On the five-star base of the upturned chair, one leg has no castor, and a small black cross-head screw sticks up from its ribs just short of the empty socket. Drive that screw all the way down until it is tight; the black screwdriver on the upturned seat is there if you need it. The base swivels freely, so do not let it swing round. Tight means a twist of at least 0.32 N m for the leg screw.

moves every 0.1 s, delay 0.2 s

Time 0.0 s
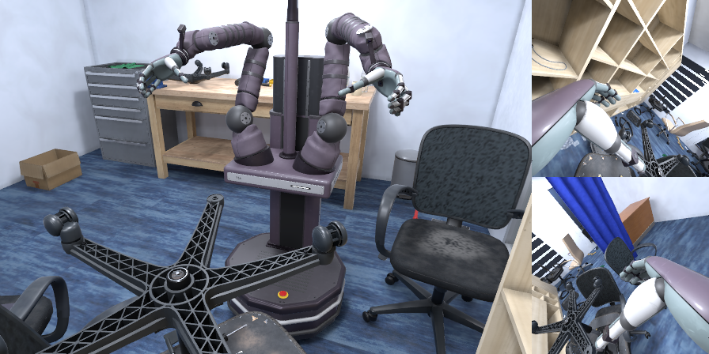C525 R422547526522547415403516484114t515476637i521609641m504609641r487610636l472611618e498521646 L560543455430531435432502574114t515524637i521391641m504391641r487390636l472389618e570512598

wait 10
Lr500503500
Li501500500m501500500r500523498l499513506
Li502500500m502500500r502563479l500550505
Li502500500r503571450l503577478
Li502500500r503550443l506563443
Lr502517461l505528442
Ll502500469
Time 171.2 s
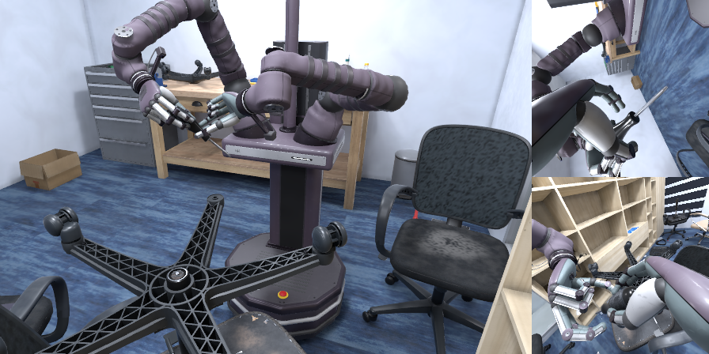C525 R451562473577564498498500400026t515519640i524557640m506562639r491537557l477536552e451491569 L459569474412547502498500400066t515499639i524418640m507418641r491468570l477468563e585548489

hold
hold
hold
hold
hold
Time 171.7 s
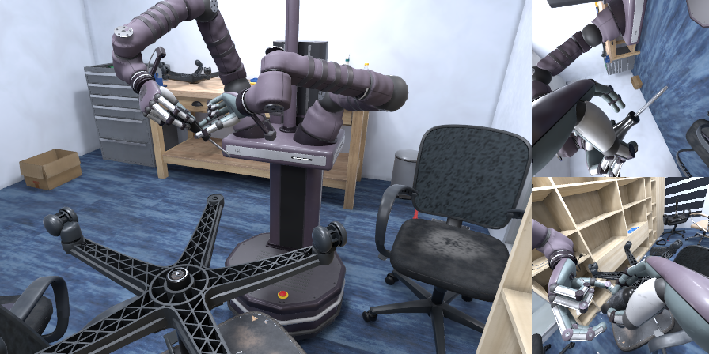C525 R451562473577564498498500400026t515519640i524557640m506562639r491537557l477536552e451491569 L459569474412547502498500400066t515499639i524418640m507418641r491468570l477468563e585548489

hold
hold
hold
Rt502526493 Lt500496500i500505500m500505500
L499500501
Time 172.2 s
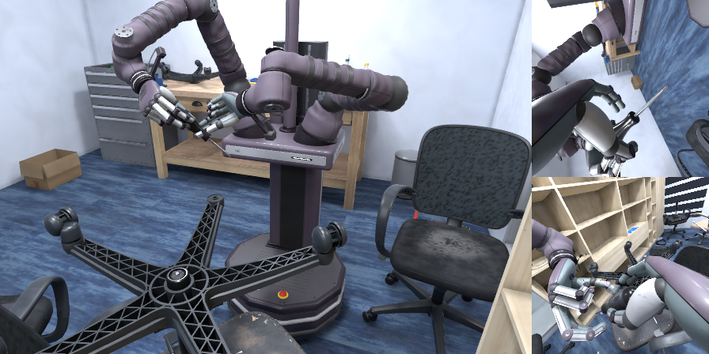C525 R451562473577564498498500400026t515519640i524557640m506562639r491537557l477536552e451491569 L459569474412547502498500400066t515499639i524418640m507418641r491468570l477468563e585548489

Li500505500m500505500
Lt500497500i500505500m500505500
Li500505500m500505500
Lt500497500i500505500m500505500
Lt500497500i500505500m500505500
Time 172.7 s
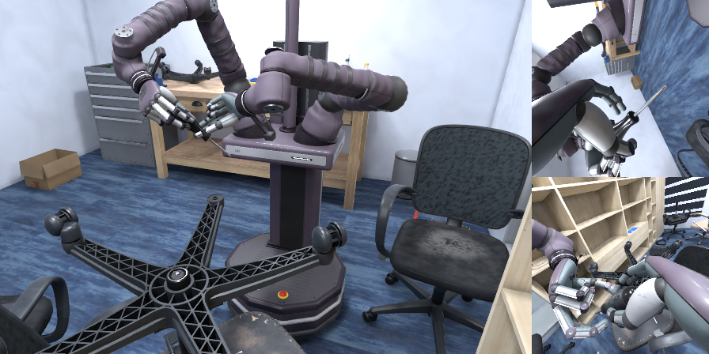C525 R451562473577564498498500400026t515519640i524558640m506562639r491537557l477536552e451491569 L458569474412547502498500400051t515493639i524427640m507427641r491468570l477468563e585548489

Lt500497500i500505500m500505500
Lt500496500i500505500m500505500
Lt500496500i500505500m500505500
Lt500496500i500505500m500505500
Lt500496500i500505500m500505500
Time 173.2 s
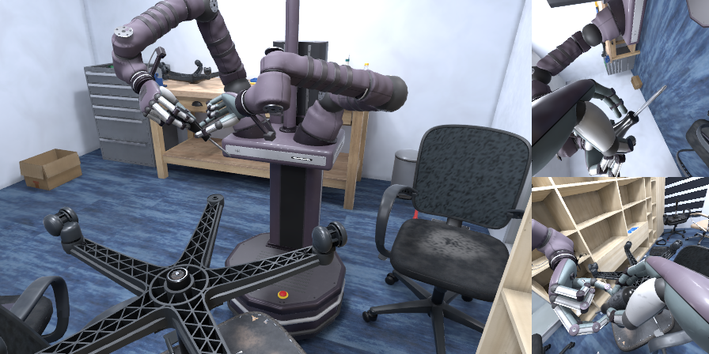C525 R451562473577564498498500400026t515519640i524558640m506562639r491537557l477536552e451491569 L458569474412547502498500400040t515488639i524433640m507434641r491468570l477468563e585548489

Lt500496500i500505500m500505500
Lt500495500i500505500m500505500
Lt500495500i500505500m500505500
Lt500495500i500505500m500505500
Lt500495500i500505500m500501499
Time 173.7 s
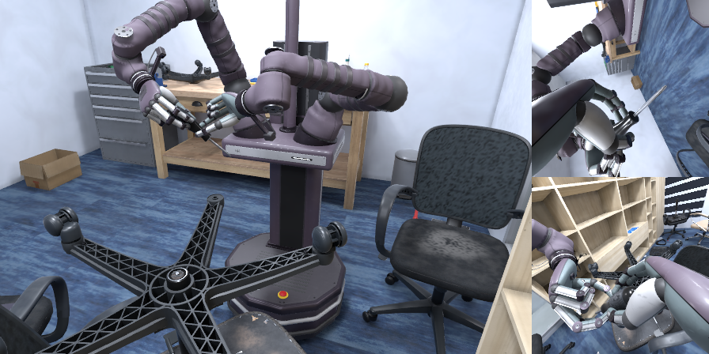C525 R451562473577564498498500400026t515519640i524558640m506562639r491537557l477536552e451491569 L458569474412547502498500400025t515482639i524441640m507441641r491468570l477468563e585548489

Lt499495500i500505500m500500499
Lt499495500i500505500
Lt500491498i499505498m499507498r500500499l500500499
Lt502479494i497511495m499512495r500500496l500499497
Lt503467488i496516491m499517492
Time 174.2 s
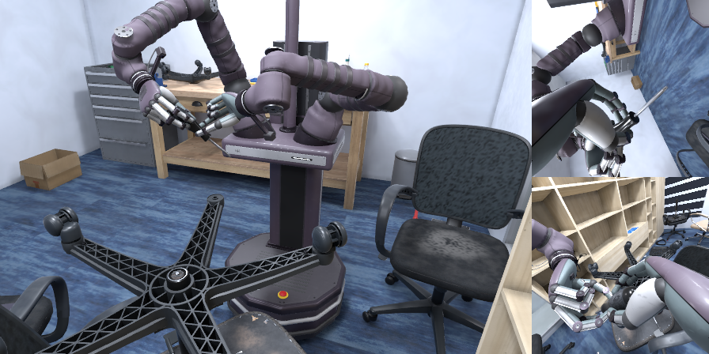C525 R451562473577564498498500400026t515519640i524558640m506563639r491537557l477536552e451491569 L458569474412547502498500400018t515477640i524446641m506442640r491468570l477468562e585548489

Lt503468489r500500496l500499497
Lt503468489i497517492m499517493r500499496l500499497
Ll500499497
Lr500499497l500499497
Lm500517492r500499497l500499497
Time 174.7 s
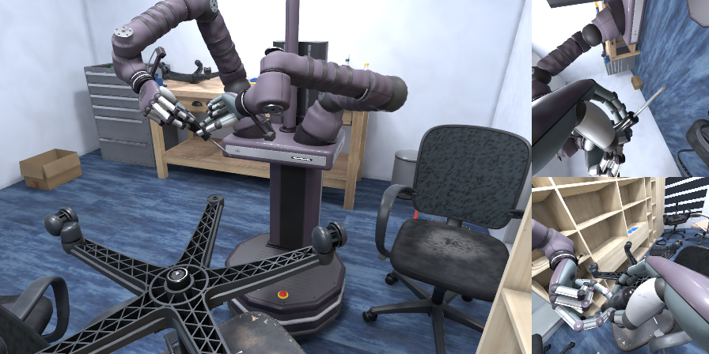C525 R451562473577564498498500400026t515519640i524558640m506563639r491537557l477536552e451491569 L458569474412547502498500400015t515475639i523447640m506444640r491467563l477466557e585548489

hold
Lr500499497l500499497
hold
hold
Lr500498499l500499499
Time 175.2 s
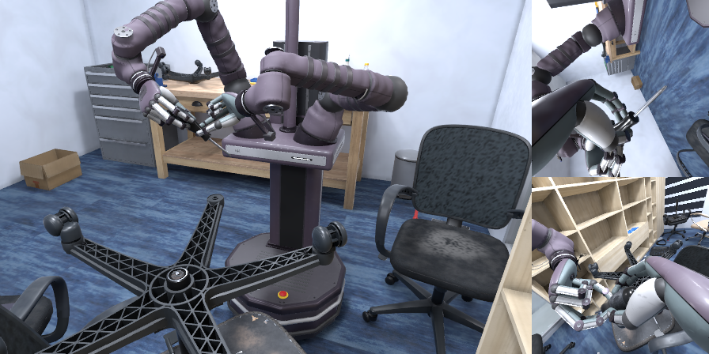C525 R451562473577564498498500400026t515519640i524558640m506563639r491537557l477536552e451491569 L458569474412547502498500400015t516475639i524447640m507444640r491465559l477465553e585548489

Rt500515497i499496499m500491497
Rt500503500i500499500m500498500
Rt500498500i500502500m500502500
Rt500496500i500504500m500503500
Rt500493500i500511500m500508500r500499502l500499502
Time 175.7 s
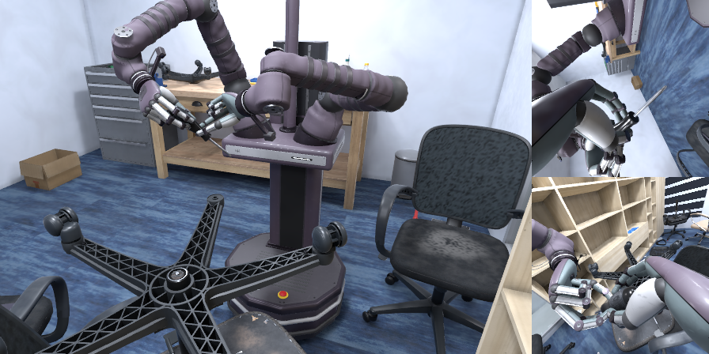C525 R451562473577564498498500400029t515518640i524559640m506564640r491537558l477536552e451491569 L458569474412547502498500400015t516475639i524447640m507444640r491464558l477464552e585548489

Rt500495499i500512500m500509500r500500505l500498505
Rt500498499i500508500m500504500r500498508l501496507
Ri500502500r500496512l501497507 L500499501
Rt500501500r500496511l500499505
Rm500499501r500499508l500500503
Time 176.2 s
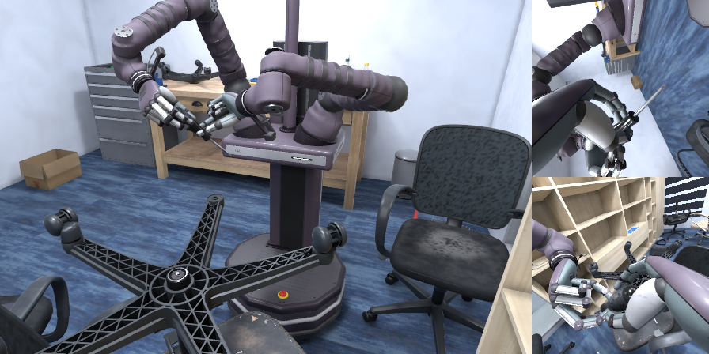C525 R450562473577564498498500400044t515513639i524571640m506572640r491534565l478532559e451491569 L458569474412547502498500400015t516475639i524447640m507445640r491464558l477464552e585548489

Rr500499507l500500502
hold
hold
Rr500499503
Rr500499502
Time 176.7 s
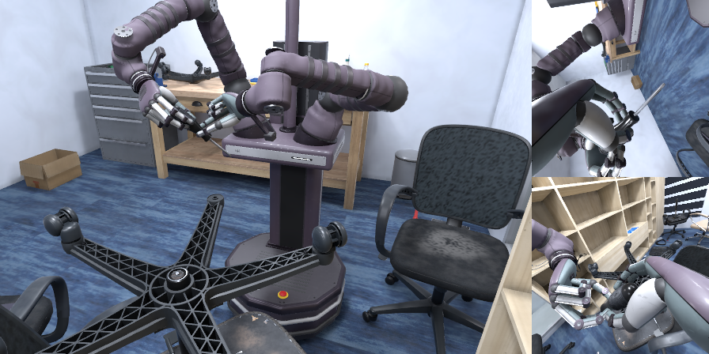C525 R451562473577564498498500400042t515513639i524570640m506571641r491531576l478532562e451491569 L458569473412547502498500400015t517476639i524446640m507445640r491464558l477464552e585548489

Rr500500501
Rr500500499 Lt500467488m498515493
Rr500501498
Rr501501498
Rr501500497
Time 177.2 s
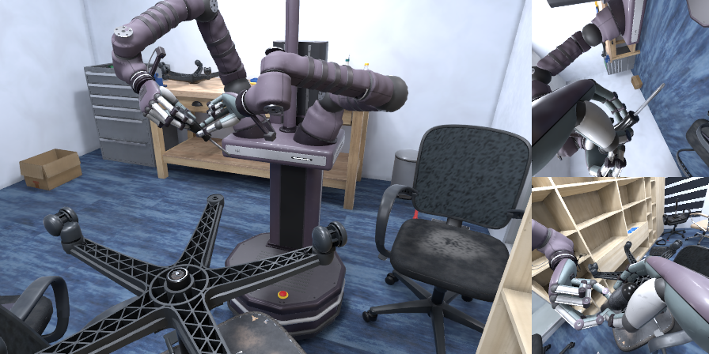C525 R451562473577564498498500400042t515513639i524570640m506571641r491531576l478532562e451491569 L458569474412547502498500400015t517475639i523446640m506445640r491464558l477464552e585548489

Rr500500497
Rr500501496
Rr500501496
R500499500501499501500r500502496
R499500499502498502500
